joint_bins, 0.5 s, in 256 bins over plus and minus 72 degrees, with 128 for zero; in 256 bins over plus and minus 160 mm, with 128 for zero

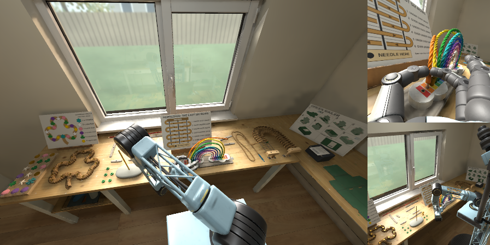R joints -44 71 -4 121 -84 92 -87, 559 57 78, 60 -79 12, -80 -58 14, 0, tips 0 -10 161, 30 95 176, 0 13 162, -30 94 176. Torso joints 504. Base. Camera 23 188 905, 75 -14 -65, -19 -98 0

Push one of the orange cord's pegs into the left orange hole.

128 128 128 128 128 128 128 0 128 128 128 128 128 128 128 128 128 128 128 128 128 128 128 128
